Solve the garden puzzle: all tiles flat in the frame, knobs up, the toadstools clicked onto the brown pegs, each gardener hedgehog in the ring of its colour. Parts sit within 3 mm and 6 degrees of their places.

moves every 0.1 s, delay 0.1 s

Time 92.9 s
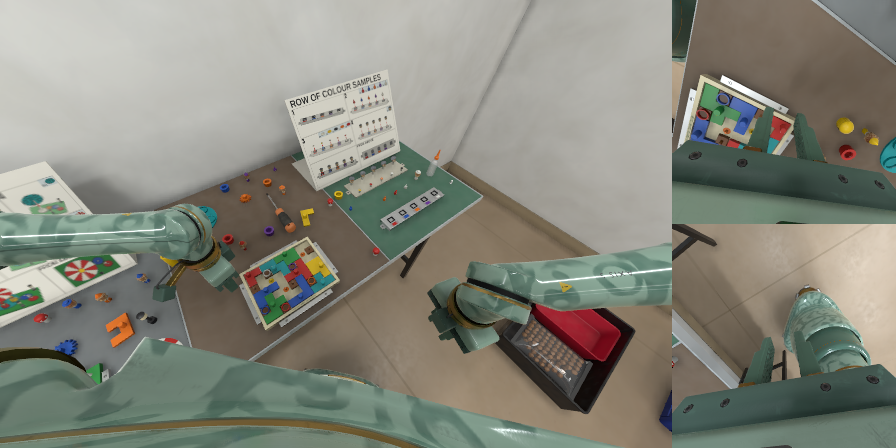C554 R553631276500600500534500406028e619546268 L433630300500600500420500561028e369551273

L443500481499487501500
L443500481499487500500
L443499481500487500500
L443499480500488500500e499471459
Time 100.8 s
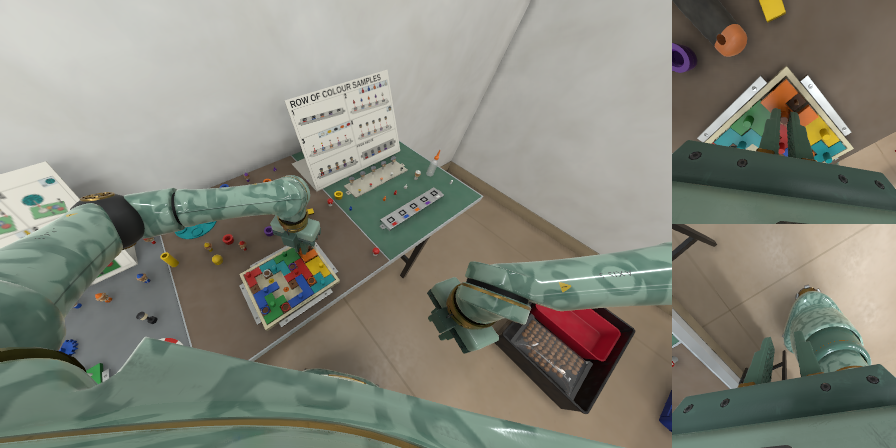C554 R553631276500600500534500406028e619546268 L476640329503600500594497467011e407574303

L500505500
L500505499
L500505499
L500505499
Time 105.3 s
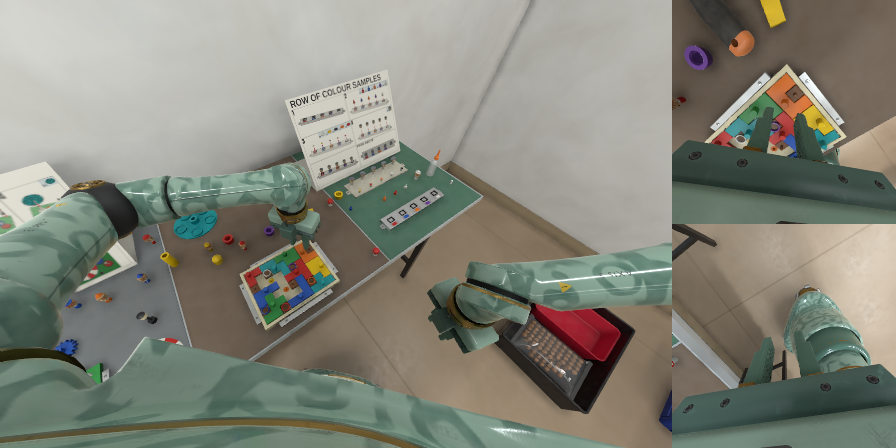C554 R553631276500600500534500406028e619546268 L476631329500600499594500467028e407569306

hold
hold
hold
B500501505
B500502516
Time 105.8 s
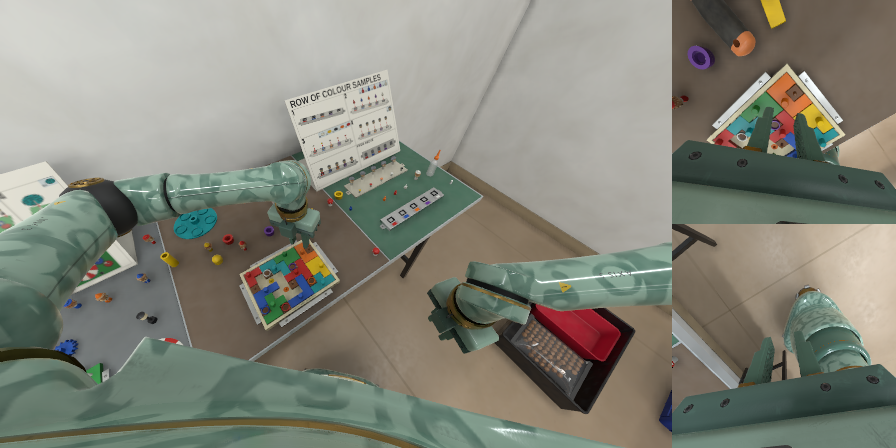C554 R553631276500600500534500406028e619546268 L476630329500600499594500467028e407568306

B500504528
B500507540
B500508551
B500509561
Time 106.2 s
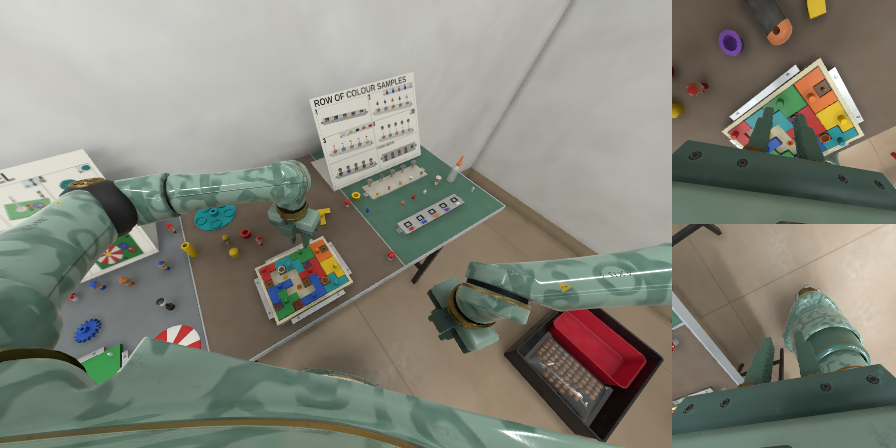C554 R553631276500600500534500406028e620546266 L476630329500600499594500467028e410568308

B500511567
B500512572
B499512575
B499512575
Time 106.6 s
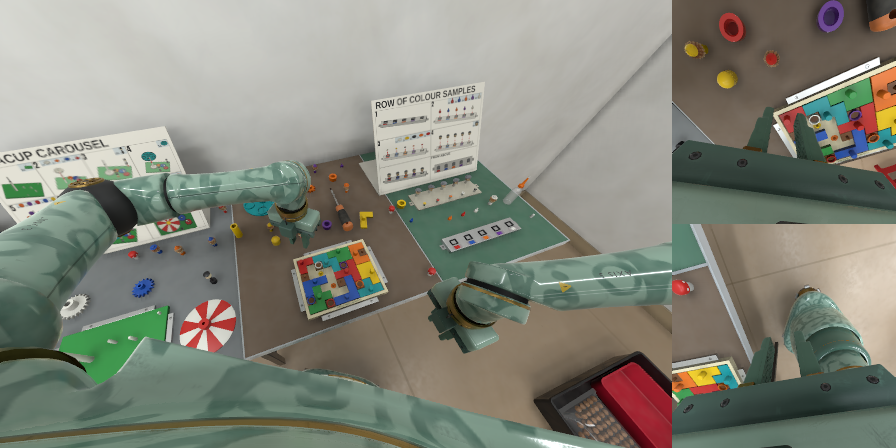C554 R553631276500600500534500406028e621546264 L476630329500600499594500467028e411568308

B500511573
B500510568
B500510562
B500509553
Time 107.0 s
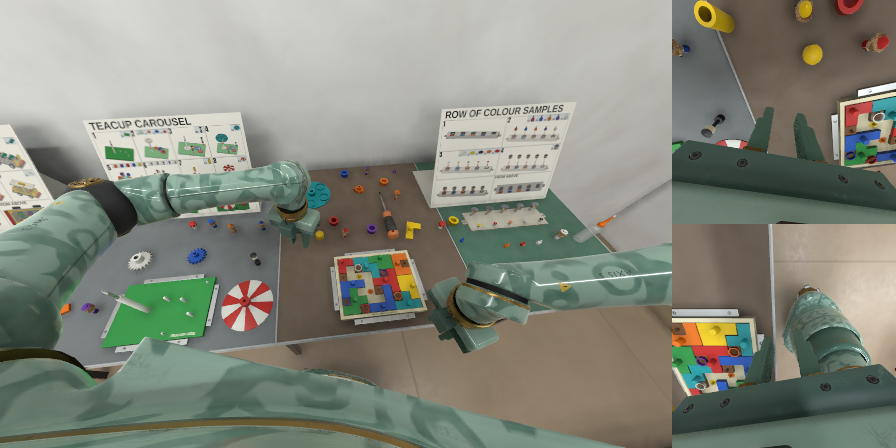C554 R553631276500600500534500406028e620546265 L476630329500600499594500467028e410568308

B500507542
B500505531
B500503518
hold
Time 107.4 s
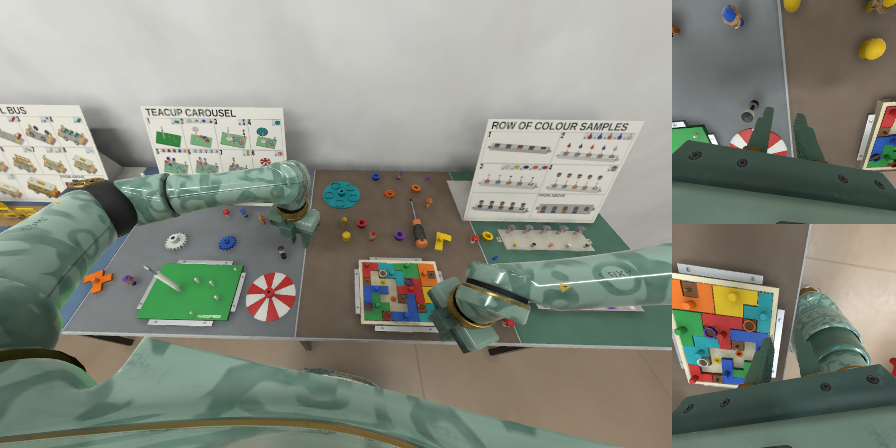C554 R553631276500600500534500406028e619546267 L476630329500600499594499467028e408568306

hold
hold
hold
hold
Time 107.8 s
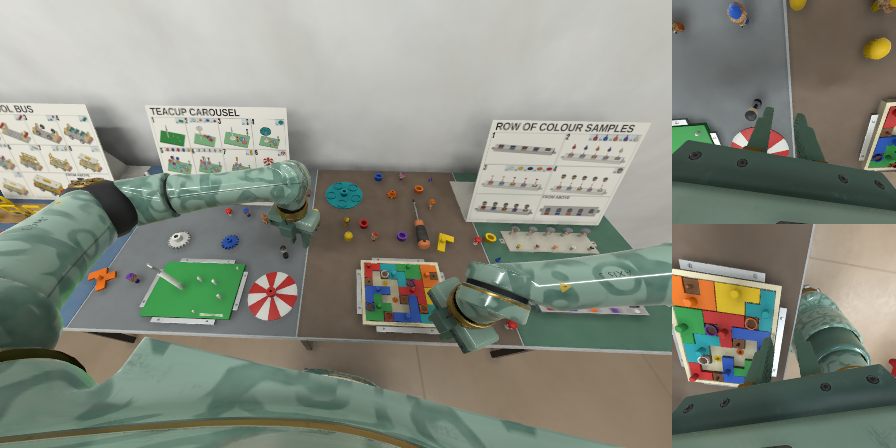C554 R553631276500600500534500406028e618546268 L476630329500600499594500467028e407568306

R504500510500510500500 L488500499501492500500
R510500522500521500500 L474500499501483500500
R514500532500530500500 L459500499501475500500
R517499540501537500500 L449500498500469500500
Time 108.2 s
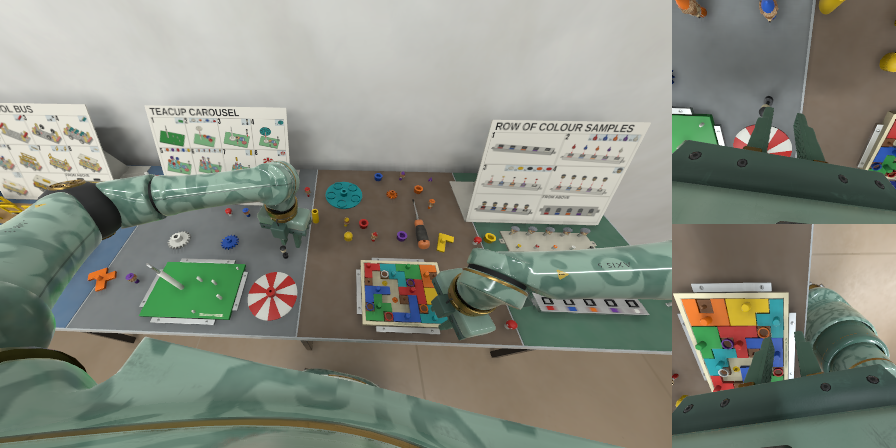C554 R556631282500600500513500401028e620546267 L468630329500600500599500483028e402567304

R519499544501540500500 L443500498500464500500
R519500545500542500500 L439500498500461501500
R519500545501542500500 L437500498500461501500
R519499545501542500500 L437500498500461500500
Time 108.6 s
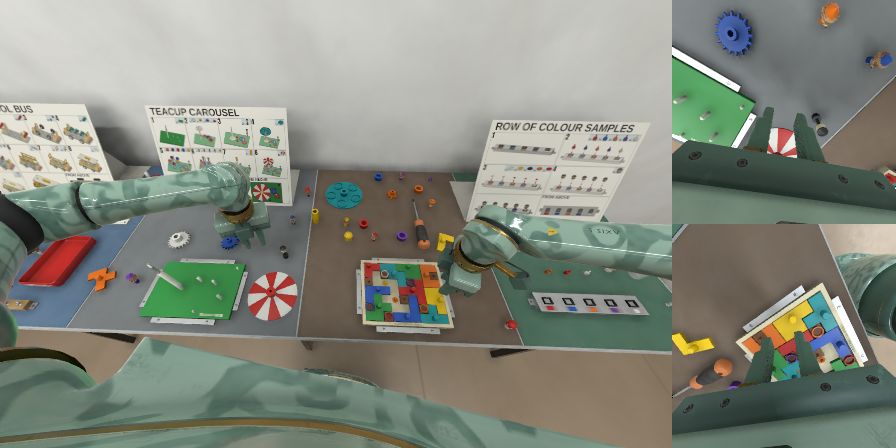C554 R565632304500600499447499415028e620549266 L439630329500600500590500544028e381559288

R520499546501542500500 L437500498500461500500
R520500546501542500500 L438500498500461501500
R519500545501541500500 L439500498500461501500
R519501544501541500500 L438500498500461501500
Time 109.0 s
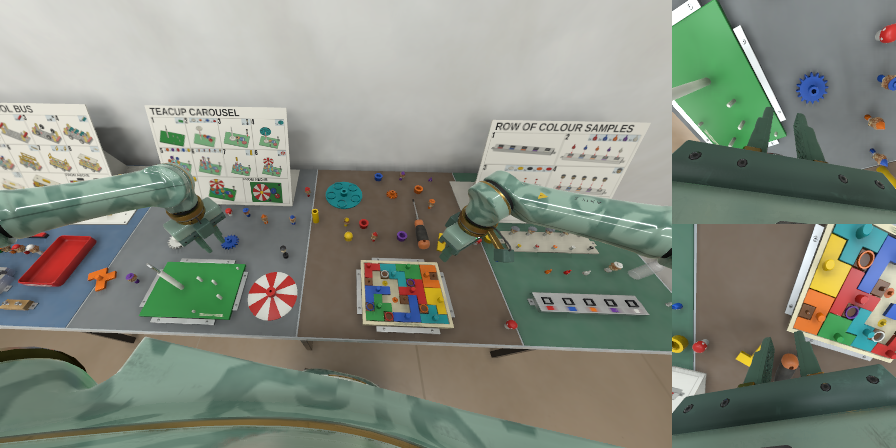C554 R574632324499600499407499464028e616553270 L412630328500600500548500587028e370551274

R517504540501537499500 L439500497500462501500
R514508534501531499500 L438500497500461500500
R508513521501521499500 L439500495500461500500
R504516510502511499500 L439499491500461501500
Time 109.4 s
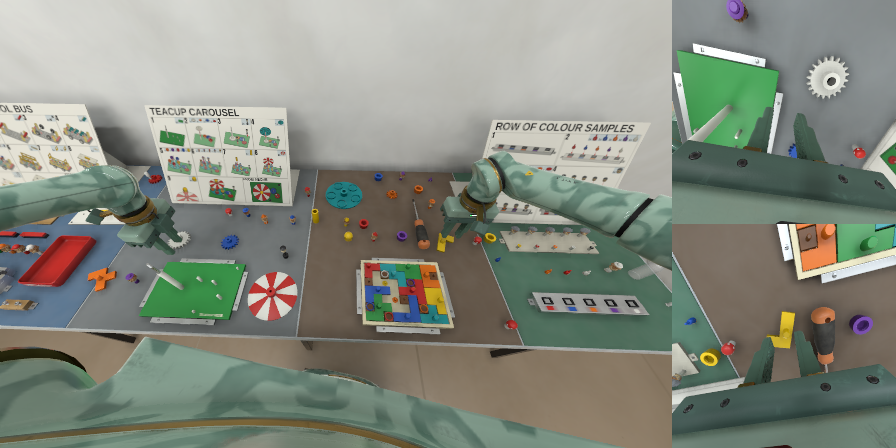C554 R580635338499600499400499508028e610556275 L388631327501600500499500600028e366546267

R501511502502504499500 L440499486500461501500
R500503500501501500500 L441500482501462501500
L444500479501463501500
L448501477500464501500
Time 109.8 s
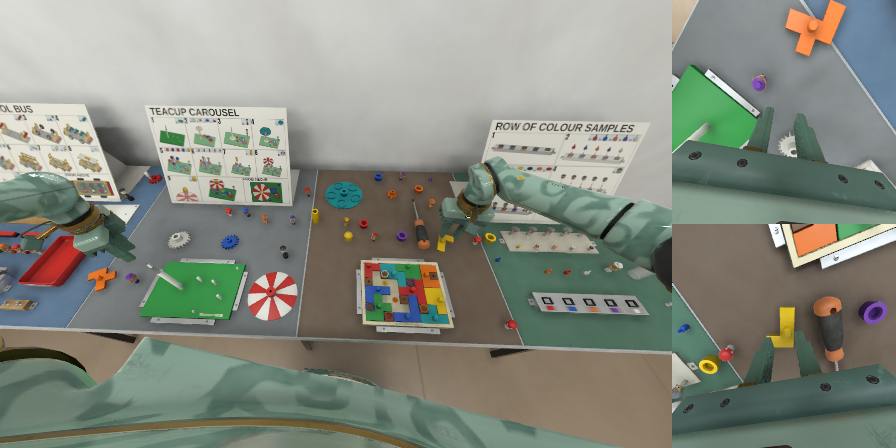C554 R580638339500600500401500515028e607559276 L362631321500600500443500582028e363540259

L455504478500468501500
L463507481500474501500
L477512488500483500500
L489515494500491500500
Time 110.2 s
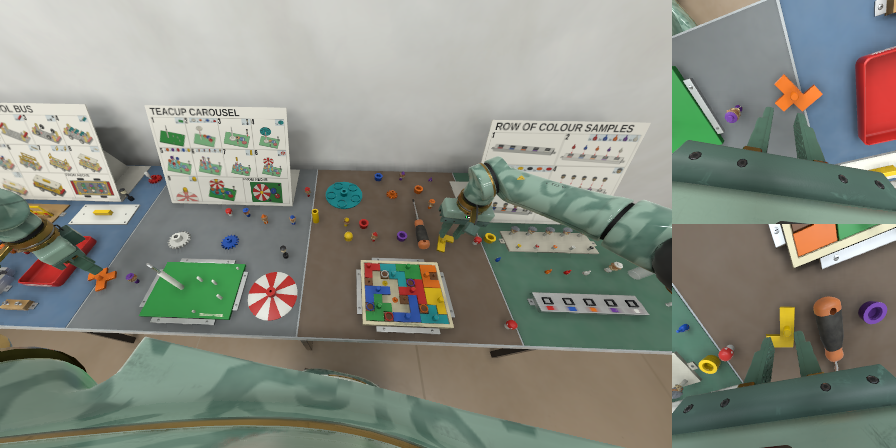C553 R580638339500600500401500514028e607559276 L343635312500600500412500548028e363538257

L497510498
L499502499500499501500
hold
hold
